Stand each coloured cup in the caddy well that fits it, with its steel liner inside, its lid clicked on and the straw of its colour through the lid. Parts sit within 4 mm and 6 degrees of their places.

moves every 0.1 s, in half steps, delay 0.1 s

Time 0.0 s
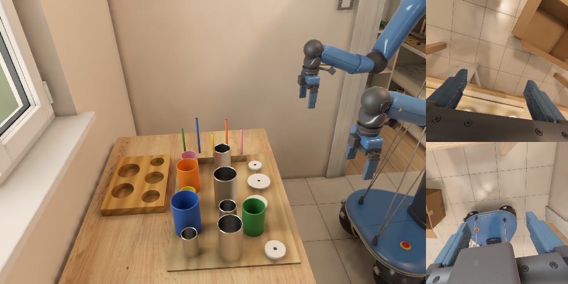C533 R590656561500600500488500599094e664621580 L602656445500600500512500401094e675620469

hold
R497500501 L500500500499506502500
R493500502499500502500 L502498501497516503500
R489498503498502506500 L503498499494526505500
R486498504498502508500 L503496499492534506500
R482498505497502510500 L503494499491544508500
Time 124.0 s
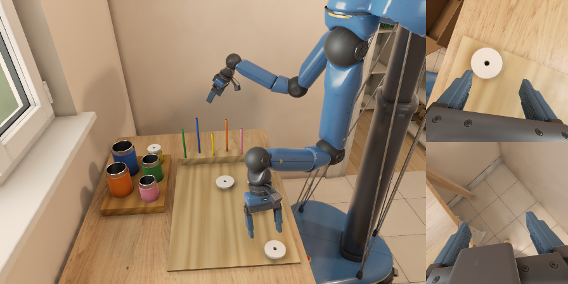C533 R487675623454587518546506588094e585648585 L529690409510592463403500474078e588658472

L527508472498484498500
L517510483500490498500
L508510490500494500500
hold
L500502500
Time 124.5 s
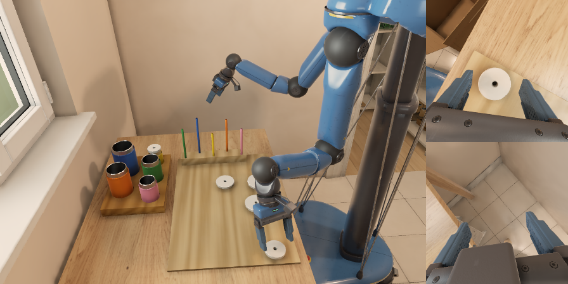C533 R487675623454587518546506588094e585648585 L534692403514592464407500464078e588658472

hold
hold
L502512500
L502524500
L502528500
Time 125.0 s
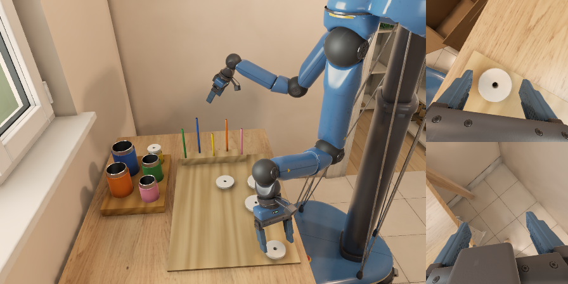C533 R487675623454587518546506588094e585648585 L535695403514592464407500464078e588658472

L500526500
L500524500
L500520500500500500460
L502514500500500500460
L500508500500500500460
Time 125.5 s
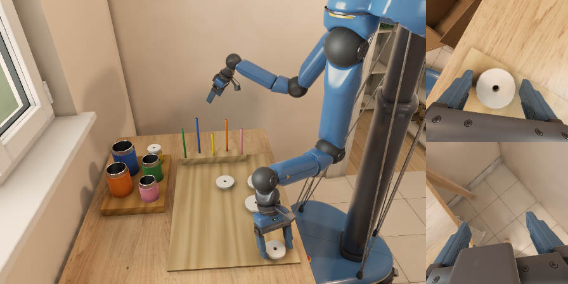C533 R487675623455587518546506588094e585648585 L535701403514592464407500464075e589658473

L500504500500500500460
L500502500500500500490
L500502500500500500490
L500502500500500500490
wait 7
L498490500500502500500
L493476503500504500500
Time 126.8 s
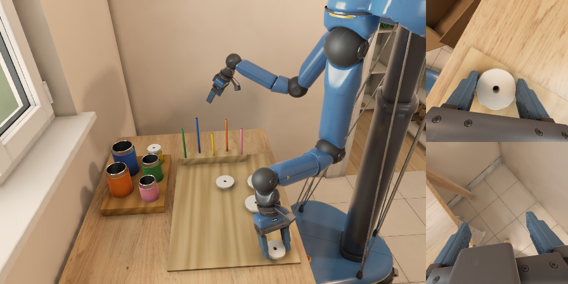C533 R487675623454587518546506588094e585648585 L535701403514592463407500464062e589658473

L478466512500512500500
L461462522500520500500
L444466529500526500500
L433472535500532500500
L426476540502536500500
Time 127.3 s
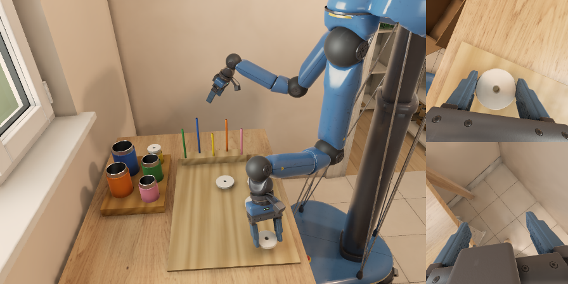C533 R487675623454587518546506588094e585648585 L526693408509592461403500478062e587658471

L426480540502536502500
L426482538500536502500
L426482540500536502500
L425480543500536500500
L423478543500536500500
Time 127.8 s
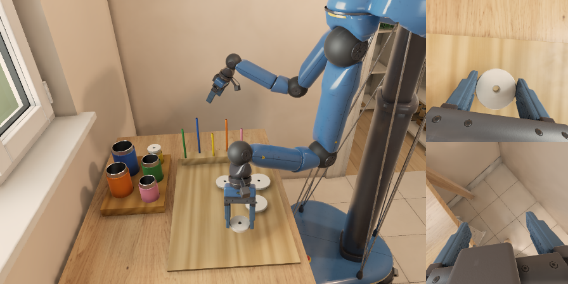C533 R487675623455587518546506588094e585648585 L506687419495592461401500512062e580658468

L421478543502534502500
L421478543502534502500
L419476546500536500500
L416474549500536500500
L414474551500536502500
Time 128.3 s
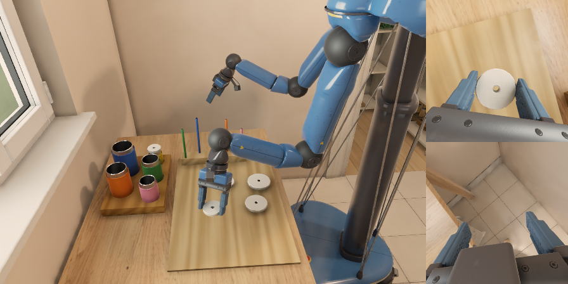C533 R487675623455587518546506588094e585648585 L483681431483592465411501545062e567656466

L412474551500536502500
L412474551500534500500
L412476551502532500500
L412476551502530502500
L410476552500528502500
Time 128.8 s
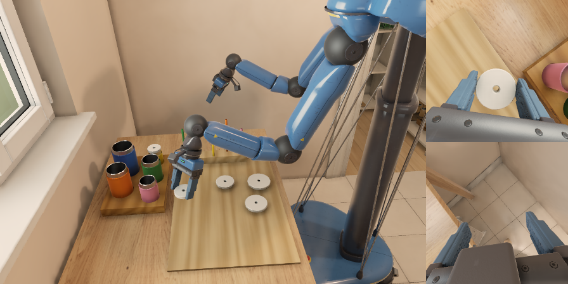C533 R487675623455587518546506588094e585648585 L459675446473592472430501572062e549650467

L412478551500526502500
L414480551500524502500
L423486545500520500500
L434494537500516500500
L451502530500512502500
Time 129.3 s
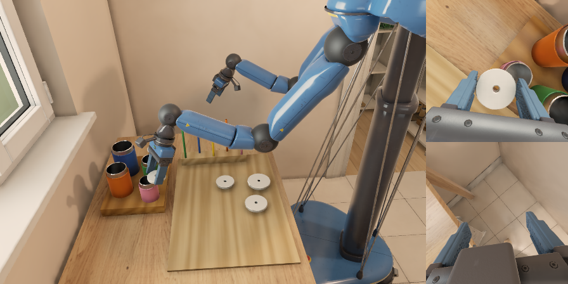C533 R487675623455587518546506588094e585648585 L433669460467592480450501587062e528637471

L465508521500508502500
L479510510
L491508504500502500500
L498506502
hold
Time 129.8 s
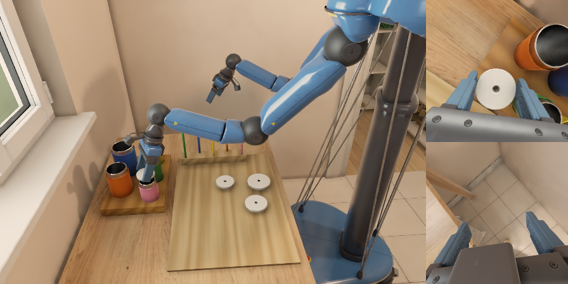C533 R487675623455587518546506588094e585648585 L426671465465592482455501589062e524634472

L502500500
hold
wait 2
L500508498502500502500
L500514498
L502516500
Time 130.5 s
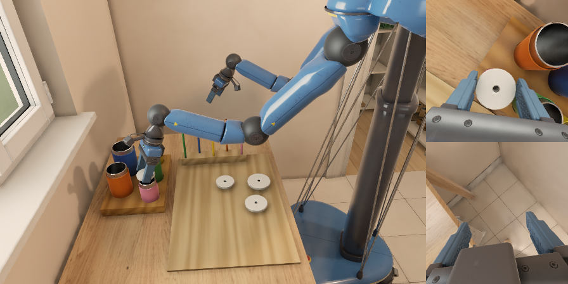C533 R487675623455587518546506588094e585648585 L426672465465592483455500590062e524635472

L502514500
L500514500
L500514500
L502516500500500498500
L502522500
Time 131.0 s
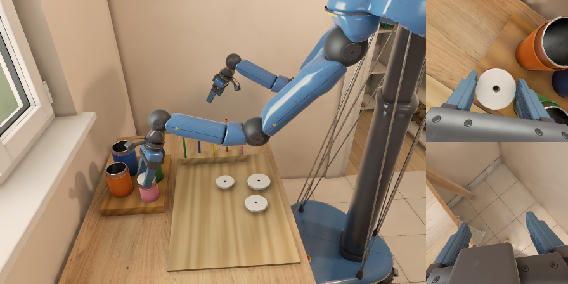C533 R487675623454587518546506588094e585648585 L426676464465592483455499590062e525635472

L500528500
L500530500501500496500
hold
hold
L502518500502500498500
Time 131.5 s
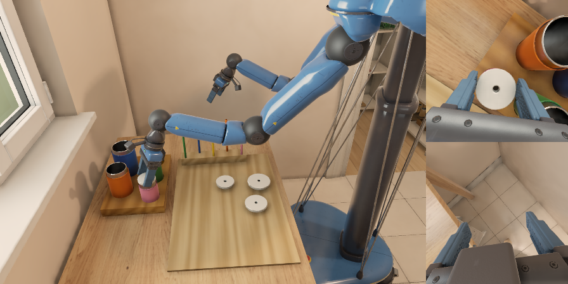C533 R488675623454587518546507588094e585648585 L426676465465592482455500589062e525635472

L502504500502500500500
L500492500
L500482500500500500500
L500472500
L502474502
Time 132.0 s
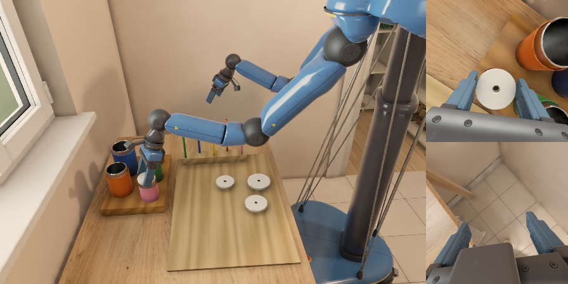C533 R487675623455587518546506588094e585648585 L425674464465592483455500589062e525635472

L502484500
L500494500
hold
hold
hold
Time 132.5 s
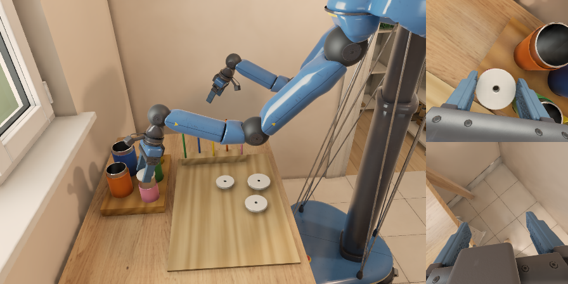C533 R487675623455587518546506588094e585648585 L426672465465592483455500589062e525635472

L502510500
L502520500
L500522500
L500516498500500500515
L500510498
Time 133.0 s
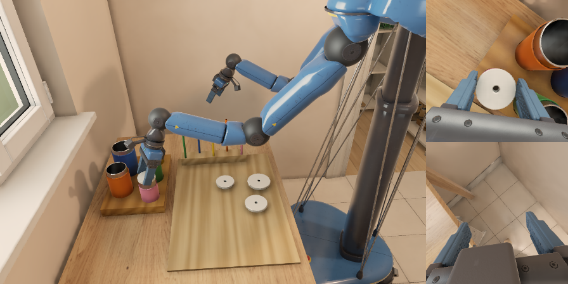C533 R487675623455587518546506588094e585648585 L426675465465592483455500589062e525635472

L500506500
hold
L500504500
hold
hold
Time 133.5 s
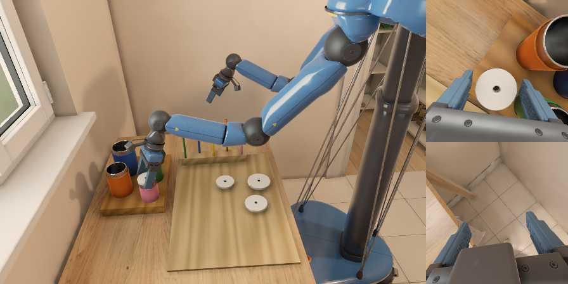C533 R487675623455587518546506588094e585648585 L426677464465592483455500589077e525635472

hold
hold
L500478500
L504458501
L521458504500502500500
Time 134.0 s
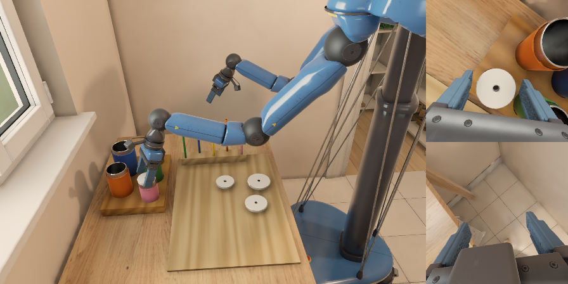C533 R487675623455587518546506588094e585648585 L426673464464592483455500589077e525635472

L545474510500504500500
L567504520498506502500
L583532529497510505508
L590544534497512505500
L588542536499512504500
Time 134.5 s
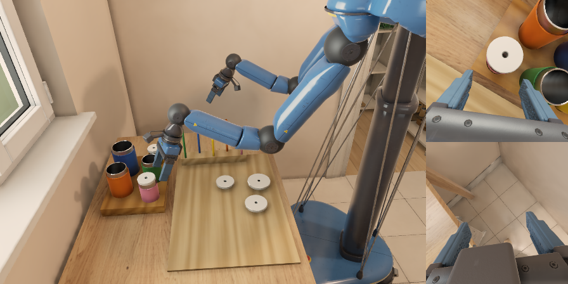C533 R487675623455587518546506588094e585648585 L442674470461591484461500592077e538644473

L588540536499514504500
L590538536497514505500
L593534531497514505500
L597528529499514506500
L601524526499514506500
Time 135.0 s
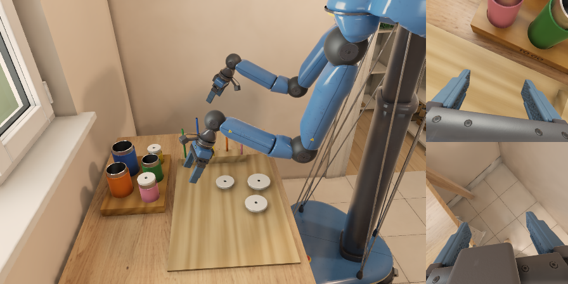C533 R487675623455587518546506588094e585648585 L467684479454588487474500597085e566656473

L598518522499514504500
L587514518501512504500
L572512517500510502500
L554516514500508502500
L537518511500506500500
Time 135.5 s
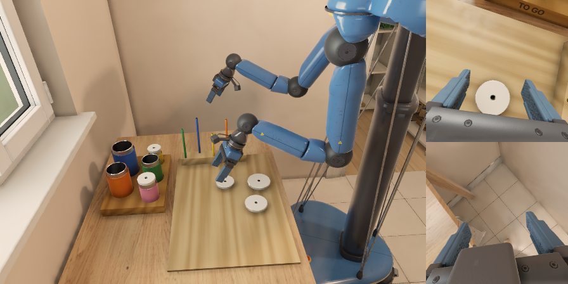C533 R487675623454587518546506588094e585648585 L492689485449586493486500599085e596657466

L522518506500504500500
L509514502
L504508499
hold
L500500500
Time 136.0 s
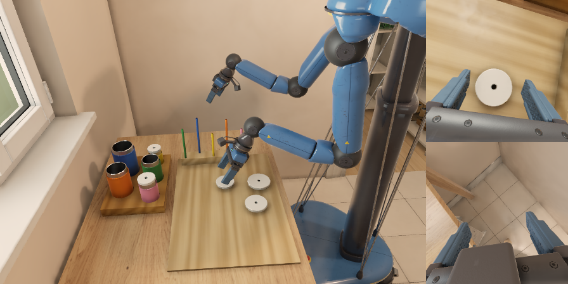C533 R487675623454587518546506588094e585648585 L495692486449586494487500599085e600656465

hold
L500502500
L500512500
L500522500
L502528498
L502526498
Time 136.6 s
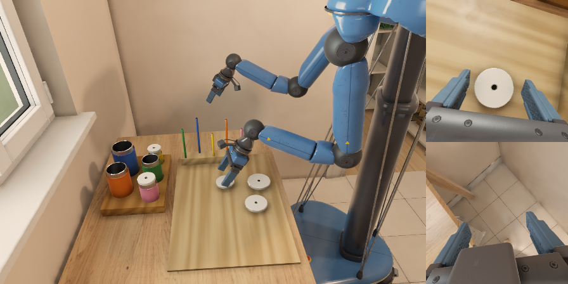C533 R487675623455587518546506588094e585648585 L495695486449586494487500599085e600656465

L502522500
L500520500500500500460
L500516500500500500460
L500508500500500500460
hold
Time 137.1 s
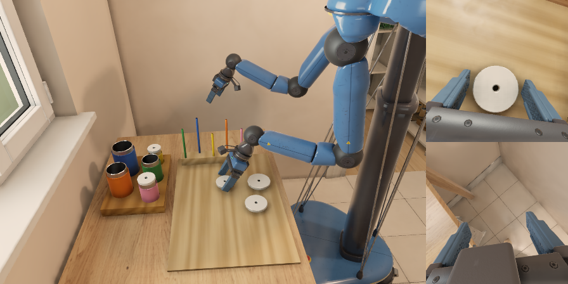C533 R487675623455587518546506588094e585648585 L495701486449586494487500599085e601656464

hold
L500500500500500500460
L500500500500500500490
L500500500500500500490
L500500500500500500490
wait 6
L500486500
L496470501
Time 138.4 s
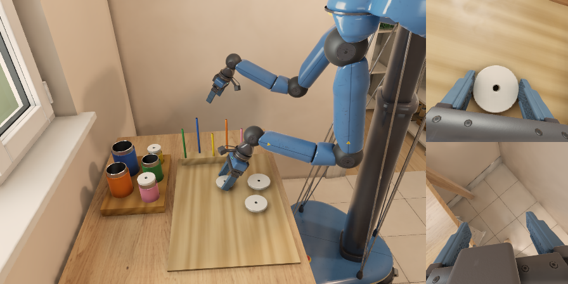C533 R487675623454587518546506588094e585648585 L495701486449586493487500599071e601656464

L482454501
L468442502
L444434504500498500500
L424432506
L414434508500498500500
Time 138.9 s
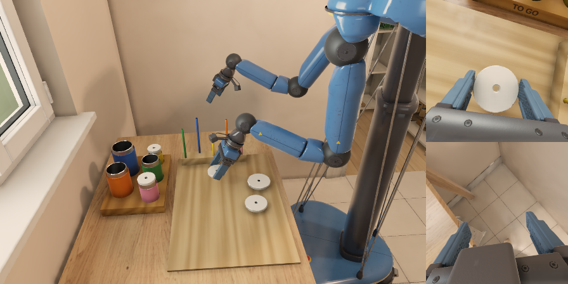C533 R487675623454587518546506588094e585648585 L486686487449586493487500599071e592658468

L412436508500498500500
L410440507500498500500
L406444508500498500500
L402454508
L398466509500498500500
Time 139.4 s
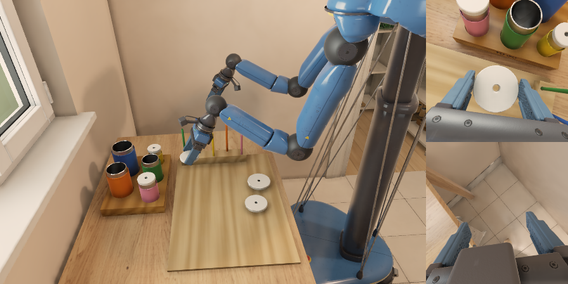C533 R487675623454587518546506588094e585648585 L460670489450586492485500599071e563655475

L394478510
L396484509500498502500
L408488509
L422492509
L442500505
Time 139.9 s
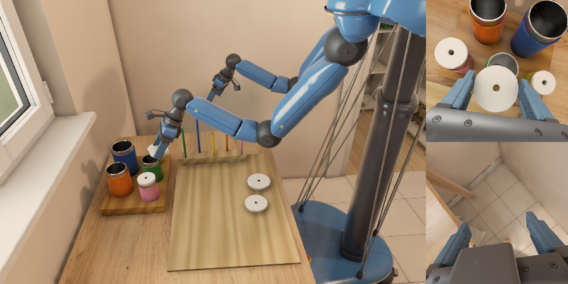C533 R487675623455587518546506588094e585648585 L432665491450586492483500599071e537643480

L458510504
L476516502
L492514501
hold
hold
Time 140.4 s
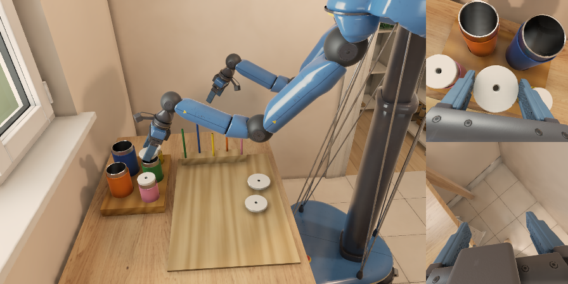C533 R487675623455587518546506588094e585648585 L424668492449586492483500599071e529638481

hold
L500508500
L500516500
L502518500
L502514500
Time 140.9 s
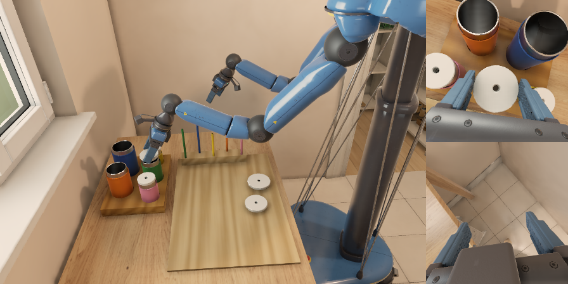C533 R487675623455587518546506588094e585648585 L424670492449586492483500599071e530638481

L500512500
L500514500
L502518500500500498500
L502524502
L502528500499500496500
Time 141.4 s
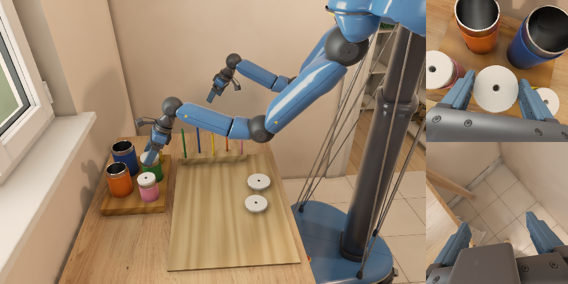C533 R487675623454587518546506588094e585648585 L424672492449586492483500599071e530639481

L500532500
hold
hold
L502518500
L502504500502500498500
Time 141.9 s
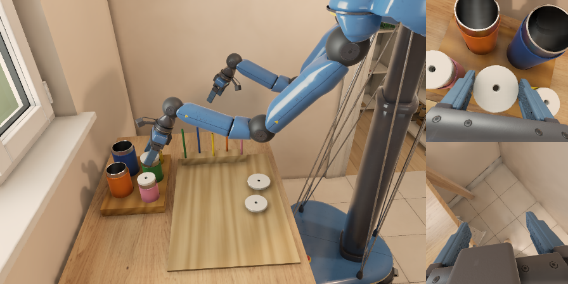C533 R488675623454587518546506588094e585648585 L424673492449585491483500599071e530638481

L500492500
L500482500
L500472500
L502472500
L502484500
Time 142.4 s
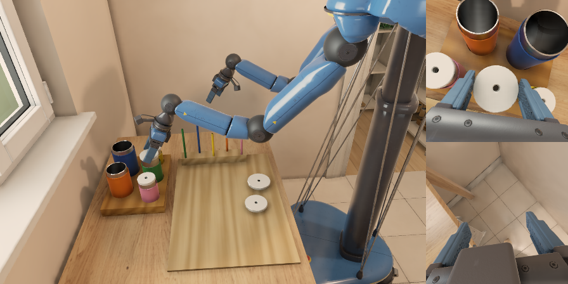C533 R487675623455587518546506588094e585648585 L424669492450586492483500599071e530638481

L500494500
hold
hold
hold
L502510500
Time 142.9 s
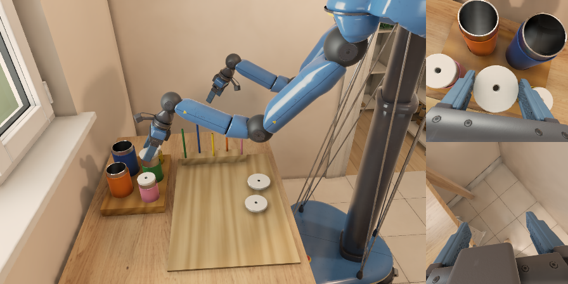C533 R487675623455587518546506588094e585648585 L424668492450586492483500599071e530638481

L502522500
L502522500
L500516500500500500515
L500510500
L502506500
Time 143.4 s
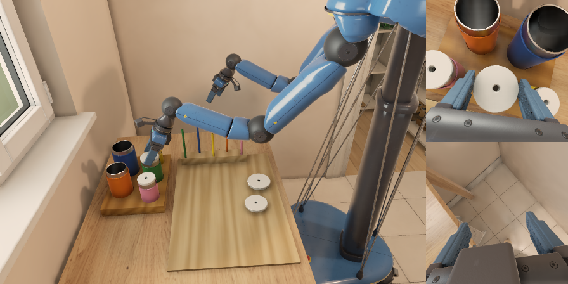C533 R487675623455587518546506588094e585648585 L424672492449586492483500599071e531639481

hold
hold
hold
hold
hold
L500478500
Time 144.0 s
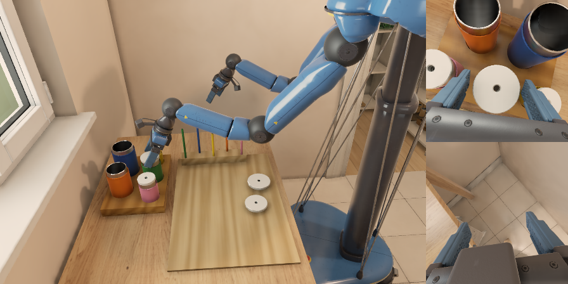C533 R487675623455587518546506588094e585648585 L424673492450586492483500599086e531639481

L504458499
L519454494498498500500
L541466488498496502500
L566488481500494502500
L587510473500492502508
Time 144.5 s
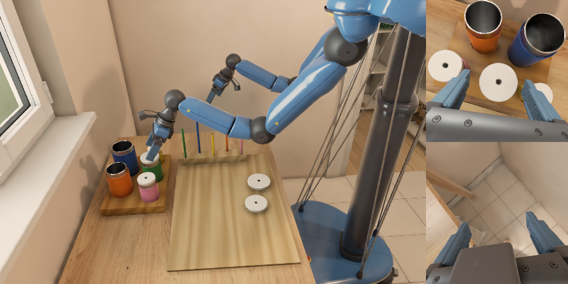C533 R487675623455587518546506588094e585648585 L431664491448585490481500598086e536643480

L594522468498490502500
L593528466498488502500
L591528465498486502500
L591526465499486504500
L591526463499484504500
